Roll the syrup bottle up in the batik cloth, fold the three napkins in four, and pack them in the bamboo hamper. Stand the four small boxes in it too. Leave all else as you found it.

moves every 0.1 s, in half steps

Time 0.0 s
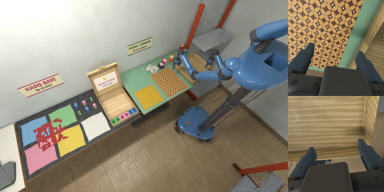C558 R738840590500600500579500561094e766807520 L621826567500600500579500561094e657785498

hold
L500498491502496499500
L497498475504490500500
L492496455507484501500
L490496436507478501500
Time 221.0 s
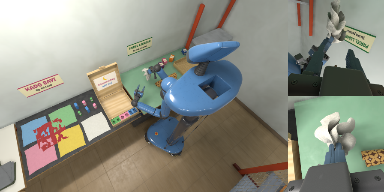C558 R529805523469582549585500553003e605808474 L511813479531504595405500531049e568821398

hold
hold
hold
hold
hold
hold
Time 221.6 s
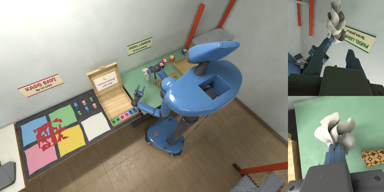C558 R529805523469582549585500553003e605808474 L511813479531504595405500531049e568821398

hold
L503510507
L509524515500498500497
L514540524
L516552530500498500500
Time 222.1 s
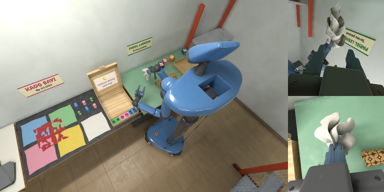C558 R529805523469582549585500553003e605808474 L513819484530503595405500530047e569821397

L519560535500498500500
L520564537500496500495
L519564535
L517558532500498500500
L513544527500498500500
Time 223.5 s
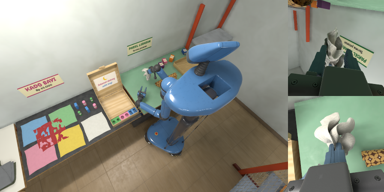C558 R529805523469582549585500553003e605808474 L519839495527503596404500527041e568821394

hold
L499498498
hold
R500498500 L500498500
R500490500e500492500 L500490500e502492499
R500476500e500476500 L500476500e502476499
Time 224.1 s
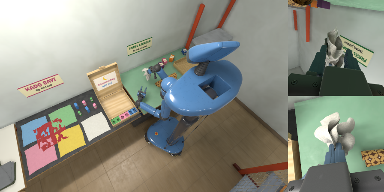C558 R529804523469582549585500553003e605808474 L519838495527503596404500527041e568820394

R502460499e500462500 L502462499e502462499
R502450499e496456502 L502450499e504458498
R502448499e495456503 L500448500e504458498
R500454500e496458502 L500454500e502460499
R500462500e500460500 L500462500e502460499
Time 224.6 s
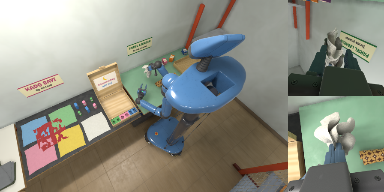C558 R529793523469582549585500553003e604797475 L519826495527503596404500527041e568809394

R500462500e500460500 L500462500e502460499
R500460500e500460500 L500462500e500460500
R500464500e502462499 L500466500e500460500
R500476500e507468497 L500476500e498464501
hold
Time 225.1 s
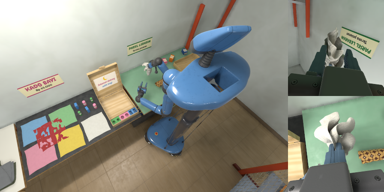C558 R529783524469582549585500553003e604786475 L519816495527503596404500527041e568799394

hold
hold
R500498500
hold
hold
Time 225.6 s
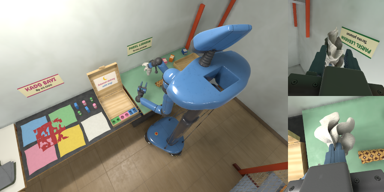C558 R529783524469582549585500553003e605786474 L519816495527503596404500527041e568798394

hold
hold
hold
hold
L503500505503500505500
L503502512507500510500
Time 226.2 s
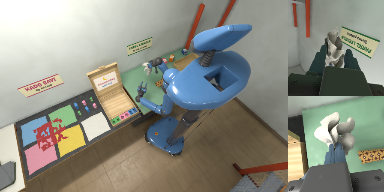C558 R529783524469582549585500553003e605786474 L519816495527503596404498527041e567798394

L504502518511500515500
L504502522516502519500
L506504526517502523500
L506504531518502525500
L506504531519502526500
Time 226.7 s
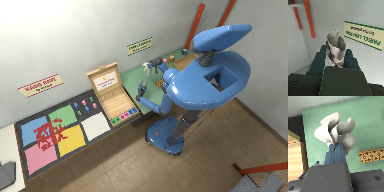C558 R529783523469582549585500553003e605786474 L520817502529494596407476527041e563799397

L506504528519502526500
L506506528518502525500
L507504530518502525500
L507504530519502526500
L506506528519504526503
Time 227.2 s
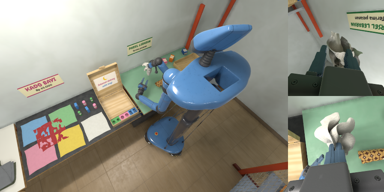C558 R529783523469582549585500553003e605786474 L522818509533485593415453522041e556799403

L506506528518504525500
L507504530516502525500
L506504528516502525500
L507504523517502523500
L504504518512502516500
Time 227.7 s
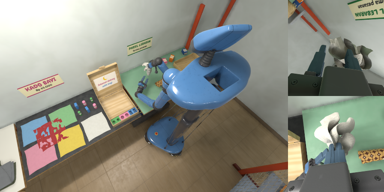C558 R529783524469582549585500553003e605786474 L524820517540478589429431514044e548798412

L504502514508502512500
hold
L501500502501500502500
hold
hold
L503498505
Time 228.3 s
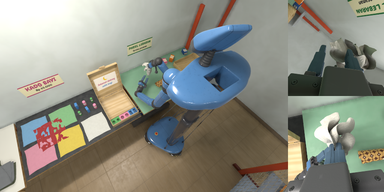C558 R529783523469582549585500553003e605786474 L524820520542476587435425511044e546797415

L507496514
L512492525
L517490532
L516490534
L515490533
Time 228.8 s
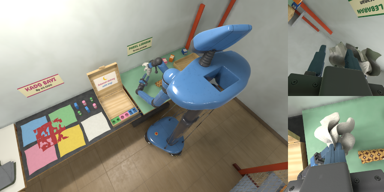C558 R529783524469582549585500553003e605786474 L528819526542476587435425511044e545797418

L513492527
L510494517
L504496509
hold
hold
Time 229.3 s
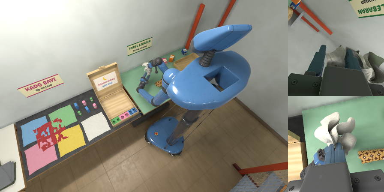C558 R529783523469582549585500553003e605786474 L530817531542476587435425511044e545796420

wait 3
L502500499500500500460
L502500499500500500460
L500498500500500500460
L500498500
L500500500500500500460
L500500500500500500490
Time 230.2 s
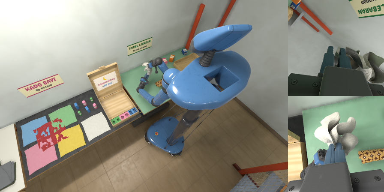C558 R529783523469582549585500553003e605786474 L530817531542476587435425511014e545796420

L500498500500500500493
hold
hold
hold
hold
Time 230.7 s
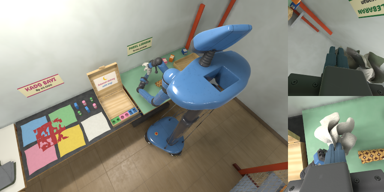C558 R529783524469582549585500553003e605786474 L530817531542476588435425511006e545796420

hold
hold
hold
hold
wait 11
L500500500500500500508
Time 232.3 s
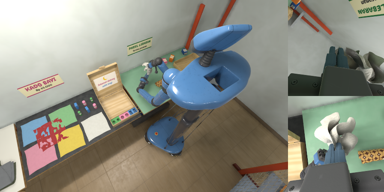C558 R529783524469582549585500553003e605786474 L530817531542476588435425511006e545796420

hold
hold
hold
L503498501
L504498505
L503498507500500500493
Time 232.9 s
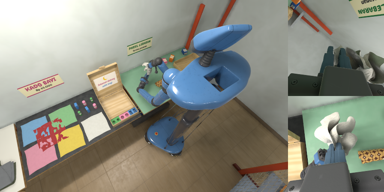C558 R529783524469582549585500553003e605786474 L530817531542476587435425511014e545796420

L502498504500500500493
L500500500500500500493
L500500500500500500487
hold
hold
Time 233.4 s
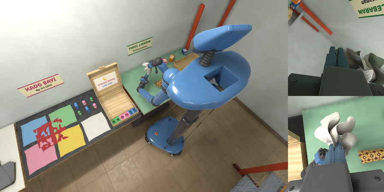C558 R529783524469582549585500553003e605786474 L530817532542476587435425511005e545796421

hold
hold
hold
hold
hold
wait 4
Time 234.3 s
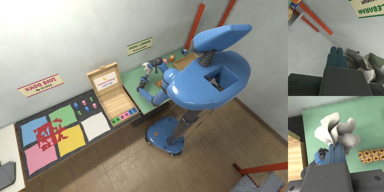C558 R529783524469582549585500553003e605786474 L530817532542476587435425511002e545796421

hold
hold
hold
hold
hold
R506504508 L499494498497496504500
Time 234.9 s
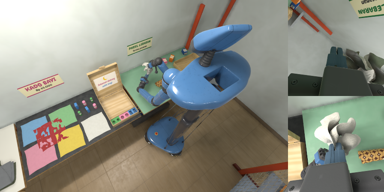C558 R529783524469582549585500553003e605786474 L530817532542476588435425511002e545796421

R515510517499500498500 L498488496492492506500
R524518527497500499500 L495482494485490509500
R529522533497500499500 L494474492480486514500
R532528536 L491470491476482516500
R533534537498500496500 L491468491476480516500
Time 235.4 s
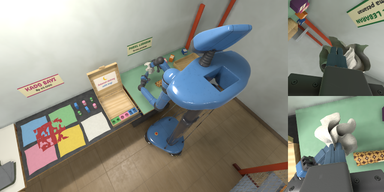C558 R536789532470583547585500553003e610788477 L528811530532497595442420517002e552798410

R533536537496500497500 L489466490477480517500
R531538534494500496500 L489466490475482518500
R531542532494500496500 L489468490475482516500
R530544530494500496500 L486468489475480516500
R528546527494500496500 L488470488476482516500
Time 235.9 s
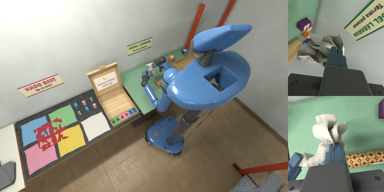C558 R544801541473587542585500553003e617791479 L525802527512523597452416526002e557799402

R526542523496500495500 L490472489478484515500
R521534517496500497500 L491480491484486512500
R513524509496500497537 L492486493488490508500
R504512505 L496492495
R501502502 L497498499498498501500
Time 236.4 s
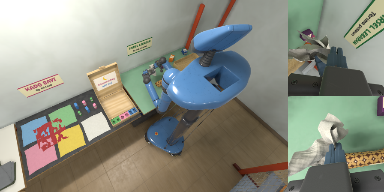C558 R548808544475588540585500553003e620792479 L523797525502534594456416531002e558799402

hold
hold
hold
hold
hold
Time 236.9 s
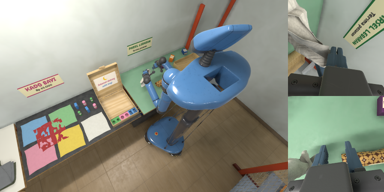C558 R548807544475588540585500553040e620792479 L523798525501534594456416531002e558799402

hold
hold
hold
hold
L502498499
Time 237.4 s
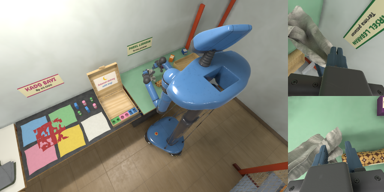C558 R548807544475588540585500553040e620792479 L523798525501534594456416531002e558799402

hold
hold
L500500500
hold
hold
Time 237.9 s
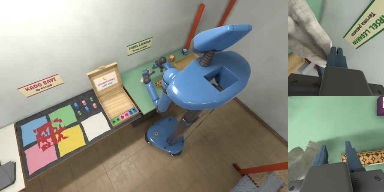C558 R548807544475588540585500553040e620792479 L523798525501534594456416531002e558799402

hold
hold
hold
hold
R513498499501494502500 L499494498496498502500
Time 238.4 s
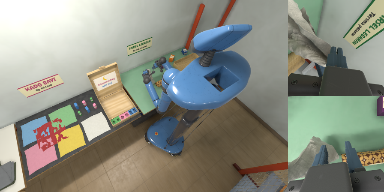C558 R548807544475588540584500554040e620792479 L523798525501535594456416531002e558799402

R527494496504488505500 L497486499493496503500
R543490493508480507500 L498478496492496506500
R553490491509474509500 L497474495490494507500
R551492487511472508500 L497470495486490509500
R545494483511470510500 L496466495485490511500
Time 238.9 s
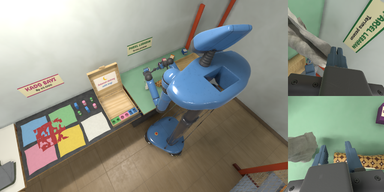C558 R560805542460583539570500571040e633796473 L522791524492543590459417537002e556799405

R535498479509468515500 L496466495486490509500
R527502478508470516500 L494466496486490509500
R525504477506470517500 L493466494486490509500
R524506476507470519500 L495466494486490509500
R524510476507470519500 L497466495486490509500
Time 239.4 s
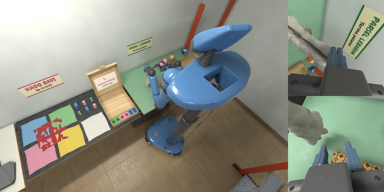C558 R568806535437572530546504589040e647799461 L521782523480553582462418544002e554798413

R522514476507470519500 L497464495486490509500
R520516477507470519500 L497464495486490509500
R518520476507472519500 L496464495486490509500
R514524478509470518500 L496464495485490509500
R512526479508470516500 L496466495485490509500
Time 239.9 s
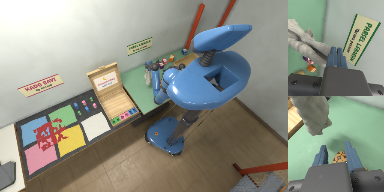C558 R573812529419557514519503598040e652799451 L520772521467561572465421551002e552795425

R511528481506472517500 L498466496487492510500
R508526485505474515500 L498468496488492508500
R506522489506480513500 L498474496492492506500
R503516492504486509500 L498482496494496505500
R502508495 L498492496496498502500
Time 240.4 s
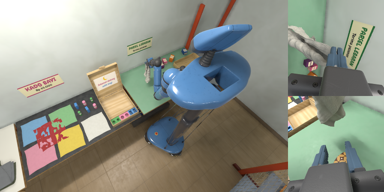C558 R575817526412547500500500600040e652799450 L519765521460564565466423555002e551792436

L499498498
hold
L500498500
hold
hold
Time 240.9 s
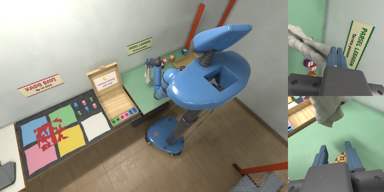C558 R575817526412547500500500600040e652799450 L519765520459565565466424555002e551792436

R500500500
hold
hold
hold
hold
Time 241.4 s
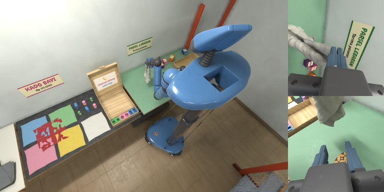C558 R575818526412547500500500600040e652799450 L519765520459565565466424555002e551792436

hold
hold
hold
hold
hold
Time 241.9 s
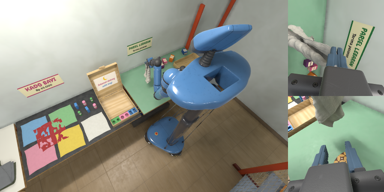C558 R575818526412547500500500600040e652799450 L519765520459565565466424555002e551792436

hold
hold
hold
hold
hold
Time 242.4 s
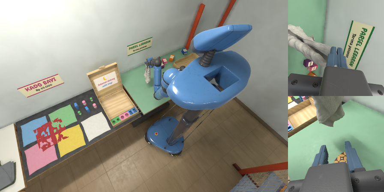C558 R575818526412547500500500600040e652799450 L519765520459565565466424555002e551792436

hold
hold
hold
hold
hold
